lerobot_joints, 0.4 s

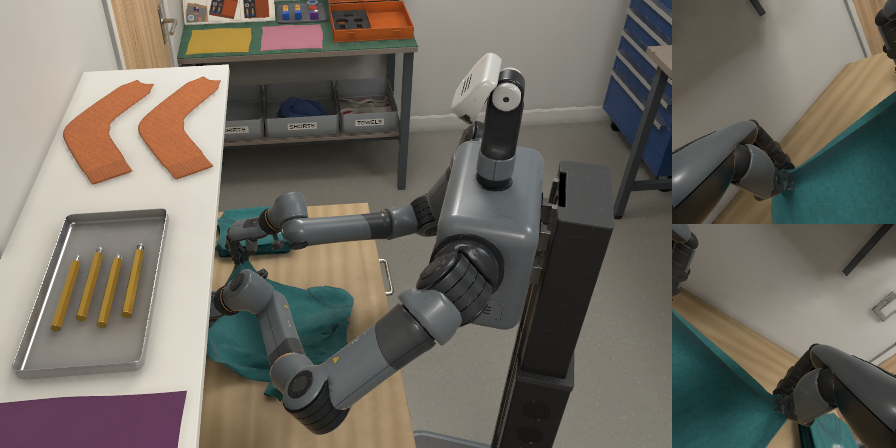R joints 17 18 -28 94 -2 -57 35, 645 -135 109, 21 1 -98, 97 8 21, 0, tips 15 39 123, 24 51 125, 6 52 126, -13 47 121. L joints 43 44 -68 96 8 -56 79, 643 97 110, 21 -1 -98, -98 4 -21, 0, tips 15 -37 124, 24 -53 126, 6 -54 126, -13 -48 121. Torso joints 735. Base. Camera 49 1025 1273, 22 -74 -64, -96 -27 -2
{"right_j1.pos": 17.3, "right_j2.pos": 18.2, "right_j3.pos": -28.4, "right_j4.pos": 94.2, "right_j5.pos": -1.9, "right_j6.pos": -57.4, "right_j7.pos": 35.1, "right_grip.pos": 0, "right_thumb_x.pos": 15.3, "right_thumb_y.pos": 38.9, "right_thumb_z.pos": 123.3, "right_index_x.pos": 23.8, "right_index_y.pos": 51.0, "right_index_z.pos": 125.1, "right_middle_x.pos": 5.6, "right_middle_y.pos": 52.3, "right_middle_z.pos": 125.6, "right_ring_x.pos": -12.6, "right_ring_y.pos": 47.2, "right_ring_z.pos": 120.8, "left_j1.pos": 42.7, "left_j2.pos": 44.1, "left_j3.pos": -68.2, "left_j4.pos": 96.2, "left_j5.pos": 7.6, "left_j6.pos": -56.1, "left_j7.pos": 79.2, "left_grip.pos": 0, "left_thumb_x.pos": 15.4, "left_thumb_y.pos": -37.4, "left_thumb_z.pos": 124.1, "left_index_x.pos": 24.0, "left_index_y.pos": -53.4, "left_index_z.pos": 125.7, "left_middle_x.pos": 5.6, "left_middle_y.pos": -54.3, "left_middle_z.pos": 125.9, "left_ring_x.pos": -12.6, "left_ring_y.pos": -47.8, "left_ring_z.pos": 120.8, "t1.pos": 734.9, "forward.pos": 0.0, "left.pos": 0.0, "turn_left.pos": 0.0}

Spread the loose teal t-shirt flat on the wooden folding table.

{"right_j1.pos": 23.7, "right_j2.pos": 16.1, "right_j3.pos": -28.8, "right_j4.pos": 81.2, "right_j5.pos": 3.0, "right_j6.pos": -56.1, "right_j7.pos": 33.6, "right_grip.pos": 0, "right_thumb_x.pos": 22.7, "right_thumb_y.pos": 76.4, "right_thumb_z.pos": 102.6, "right_index_x.pos": 21.8, "right_index_y.pos": 25.6, "right_index_z.pos": 112.0, "right_middle_x.pos": 5.6, "right_middle_y.pos": 39.0, "right_middle_z.pos": 118.3, "right_ring_x.pos": -13.1, "right_ring_y.pos": 47.7, "right_ring_z.pos": 120.4, "left_j1.pos": 45.8, "left_j2.pos": 38.1, "left_j3.pos": -69.7, "left_j4.pos": 83.8, "left_j5.pos": 16.2, "left_j6.pos": -51.9, "left_j7.pos": 73.6, "left_grip.pos": 0, "left_thumb_x.pos": 22.4, "left_thumb_y.pos": -78.1, "left_thumb_z.pos": 102.1, "left_index_x.pos": 21.9, "left_index_y.pos": -28.0, "left_index_z.pos": 113.4, "left_middle_x.pos": 5.6, "left_middle_y.pos": -39.9, "left_middle_z.pos": 118.4, "left_ring_x.pos": -13.0, "left_ring_y.pos": -47.8, "left_ring_z.pos": 120.9, "t1.pos": 734.8, "forward.pos": 0.3, "left.pos": 0.0, "turn_left.pos": 0.0}
